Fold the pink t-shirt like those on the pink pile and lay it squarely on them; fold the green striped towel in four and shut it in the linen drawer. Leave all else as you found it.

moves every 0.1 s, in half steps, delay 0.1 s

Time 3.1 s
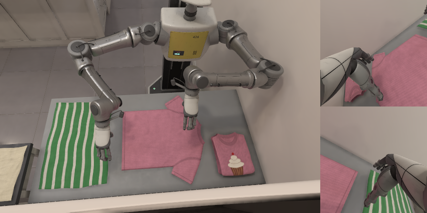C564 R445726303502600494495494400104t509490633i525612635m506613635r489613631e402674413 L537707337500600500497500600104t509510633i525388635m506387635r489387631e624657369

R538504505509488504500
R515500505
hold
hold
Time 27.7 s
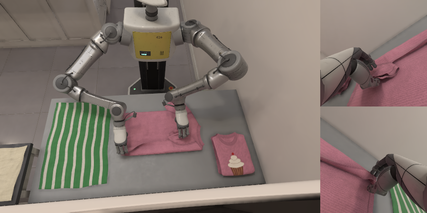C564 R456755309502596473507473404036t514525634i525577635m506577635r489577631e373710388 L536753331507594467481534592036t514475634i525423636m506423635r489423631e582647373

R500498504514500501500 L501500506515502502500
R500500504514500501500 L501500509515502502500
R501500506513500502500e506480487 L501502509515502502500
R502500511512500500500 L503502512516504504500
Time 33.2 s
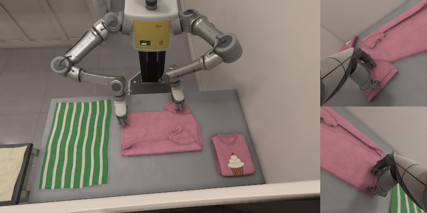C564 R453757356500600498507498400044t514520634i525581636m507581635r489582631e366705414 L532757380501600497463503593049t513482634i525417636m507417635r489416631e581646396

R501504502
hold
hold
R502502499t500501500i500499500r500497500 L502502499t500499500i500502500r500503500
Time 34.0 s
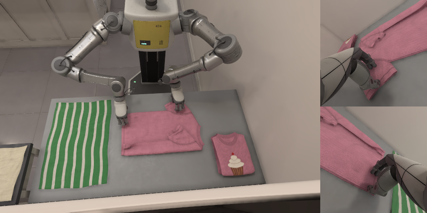C564 R452758356500600498507498400033t515528633i525576635m507579634r489576631e367705414 L532758380501600498463502593038t515475633i525422635m507419635r489422631e581647396

R503498498500500500500t501521492i499486496m500491498r500496500 L503500498t501478492i499514496m500510498r500506500
R502496499t499509497i499491498m500493499r500494500 L503498498t499491498i499508499m500508499r500507500
R501496497t499506499i500492499m500495500r500494500 L502498496t498497500r500507500
R500498496t499504500r500495500 L504498495t498499501i500506499m500503501r500506500
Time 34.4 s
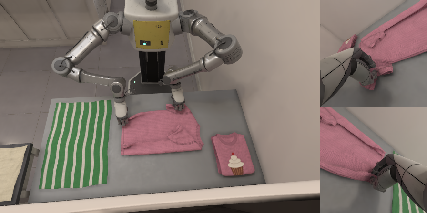C564 R453759355500600498507498400000t519550627i524565632m507568632r489572631e367705414 L532759379501600498463502593001t519450627i524435633m507431632r489428631e581647396

R501498495t499504499m500497500r500495500 L504498495t498500501i500506499m500502501r500505500
R502498496t499503500r500495500 L504498495t498502502i500504500r500504500
R502498496t499503499i499493498m500498500 L502500496t499499500i499505499m500502500r500503500
R502500496t499503499m500498500 L502500496t499497500i499505499m500503500r500503500
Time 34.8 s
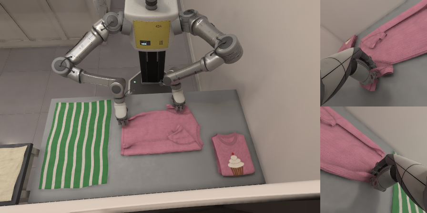C564 R453758354500600498507498400000t519549629i525564634m507565633r489565631e367705413 L533759377501600498463503593001t518453629i524437634m507434633r489435631e582647396

R501500497t499508498i499491498m500496500r500498500 L502500496t499494498i499507498m500503500
R501498497t500514494i498488496m499495499 L504500495t500488496i499510497m500504499r500502500
R500498496t501518492i498485495m499494498r500498500 L505500497t501484493i499513495m499506498r500502500
R501500495t501520490i498484493m500493497r500498500 L504500495t501480491i498516494m499507498r500502500
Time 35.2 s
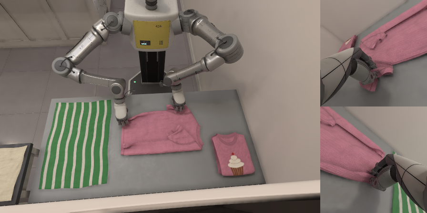C564 R453758353500600498507498400000t519548630i525563634m506563634r489562631e368705413 L533759376501600498463503593000t518453630i524438634m507437634r489438631e583647397

R502500496t501519491i498484494 Lt501480491r500502500
Rt501518492r500498500 L503500498t501481491r500502500
Rt501517492i497485494m499494498 Lt501482492r500502500
Rt501515493i498486495 Lt501485494i499515495r500502500
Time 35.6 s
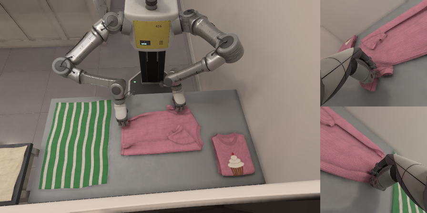C564 R453758352500600498507498400000t519549630i525563635m507562634r489560631e368705413 L533758375501600498463503593000t518452631i524437635m506439634r489440632e583647397

Rt501518492i498484494m499493498r500499500 Lt501482492i499516494m500506498
Rt502521490i497482493m500492497 Lt502478489i498519492m500507497
Rt502523488i496482492r500499500 Lt502476488i497519492m500508497r500501500
Rt502523488i496481492m500491496r500499500 Lt502476488i496519492
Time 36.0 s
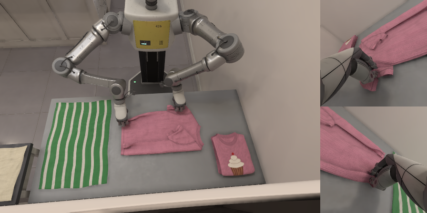C564 R453758352500600498507498400000t519549631i525562635m506561634r489558631e368705413 L534758375501600498463503593000t518452631i526438635m506440634r489442632e583647397

Rt502523488r500499500 Lt502476488r500501500
Rt502523488 Lt502476488i496520492m500508497r500501500
Rt502524488r500499500 Lt502476487i496521491m500508496r500501500
Rt502524488 Lt502476487m500509496r500501500
Rt502524488i499480491 Lt502476487r500501500
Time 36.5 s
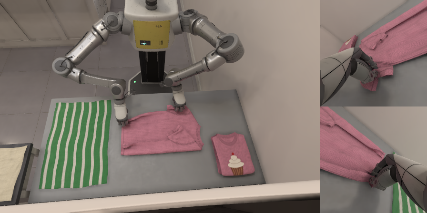C564 R453758352500600498507498400000t519549631i523563635m507560634r489557631e368705413 L534758375501600497463503593000t519451631i527439635m506440634r489444632e583647397

Rt502524487i499479491 Lt502476488
R500500500t502524487 L501500502t502476488
R500496500503500501500t502523488m499491496r500499500 L502490499503502501500t502476487
R500492500507500500500t502524488 L501480497507502503500t502476487r500501500e510478513
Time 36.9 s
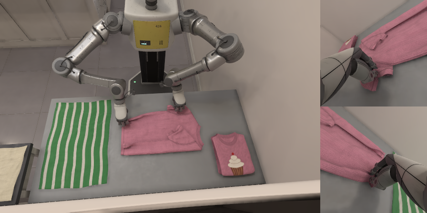C564 R453758352500600498507498400000t519550631i527561635m507560634r489557631e368705413 L534758375501600497463503593000t519451631i525438636m506441634r489444632e583647397

R501488502510500501500t502524488i494482492 L500470496509504504500t502476487
R503486501510500501500t502524488 L501466495509506504500t502476487
R502484499510500501500t502524487i494481492m500491496 L502462492509508504500t502476487
R501484497510500501500t502523487i496479491r500499500 L503462489509508504500t502476487i497522490
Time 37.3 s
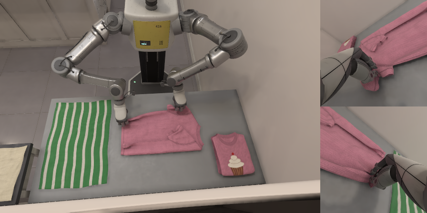C564 R453757352500600504507504400000t519551631i526562635m506559634r489556631e369703411 L533753374499600503466497594000t519451631i525438636m506441634r489445632e586641401

R501482497513500502500t502523487 L501460483512508504500t502476487
R502480496513500502500t502524487e510470482 L502460480512508504500t502476488i494520491
R502478492513500502500t502524487i491483492m500491496r500499500e514468480 L502458473511508503500t502476488i491515493m500509496
R500478488514500501500t502524487i490484493e513474483 L502460468511510503500t502476488i493518492
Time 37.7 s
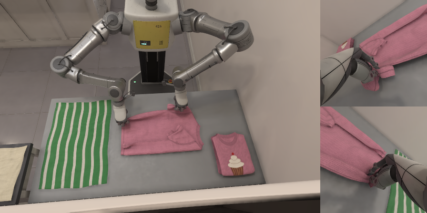C564 R453753351499599512507512401000t519551631i532558635m506559634r489555631e370698409 L533745371497599511471489595000t519450631i529441635m506441634r489445632e592636406

R501478486514500501500t502524488 L500462462512510504500t502476487i497523490
R501480486514500501500t502524488i492481492 L502468461510510505500t502476487r500501500
R501486486513500502500t502524487 L502476461509510504500t502476487i492519491
R502490487513500502500t502524487i494479491r500499500 L502480461509510504500t502476488i490516493m499510496
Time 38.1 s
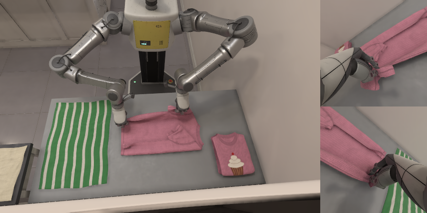C564 R453750349499597522507522403000t519552631i528561636m506559635r489554631e373693405 L534738364496598519478480596000t519449631i532443635m506440635r489445632e596634409

R502492487513500502500t502524487i496477490m500490496 L500484462511510503500t502476487i492519491
R502492487513500502500t502524487 L501486464510510501500t502475487i497524489
R500494488510500501500t502525486i489482492m499489495 L501490467508508502500t502475487m500510495e494516487
R501494490509500499500t503525486m499489495r500499500 L501492467508506502500t502475487
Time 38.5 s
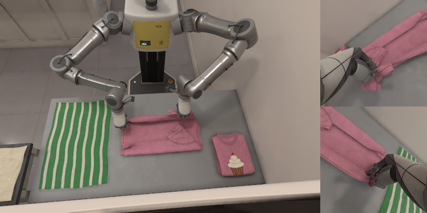C564 R453748346498595531507532405000t519552631i532558635m507559635r489553631e376691402 L534735356496596527485473595000t519450631i524437637m505442635r489446632e597637408

R502496492507500500500t503525487 L501494471507506500500t502475486
R501498495505500501500t502525487i492478491 L501496478505506501500t502475486
R501498497t502525487i493478490 L500498488t502475486
Rt503525486i493477490 Lt502475486
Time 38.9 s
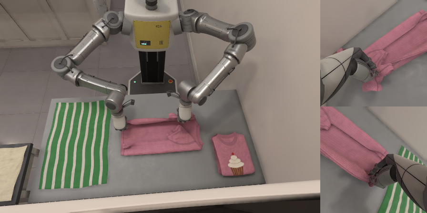C564 R453748344497593537507537407000t519552631i528561637m506559635r489553631e379690400 L534734350497595532490467594000t519450631i523437637m505442635r489446632e596640406

Rt503526486m500489494 L499498503t502475486
Rt503526486i496475489 Lt502475486
Rt503526486 Lt502475486
Rt503526486r500499500 Lt502475486
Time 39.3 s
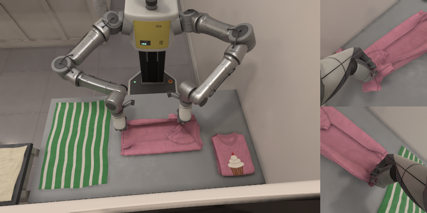C564 R453747344497593537506537407000t519552632i524563637m506558635r489552631e379690400 L534734349496595532490467594000t519450631i523437637m505442635r489446632e596640406

R498500501t503526486 Lt502475486
Rt503526485 Lt502475486
Rt503526485 Lt502475486
Rt503526485 Lt502475486
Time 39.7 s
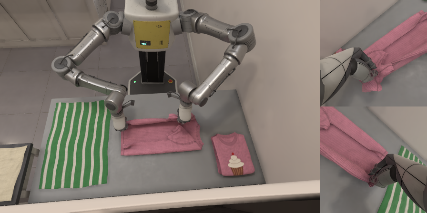C564 R453748344497593537506537407000t519552632i528561637m506558635r489552631e379690400 L534734349496595532490467594000t519450631i523437637m505442635r489446632e596640406

Rt503526485 Lt502475486
Rt503526486m499489495 Lt502475487
Rt503526486 Lt502475487
Rt503526485 Lt502475487
Rt503526485 Lt502475486
Rt503526485 Lt502475486
Rt503526485 Lt502475486
R500500500503500501500t503526485 L501500495502502499500t502475486
R499500498504500500500t503526485 L502502487504504500500t502475486
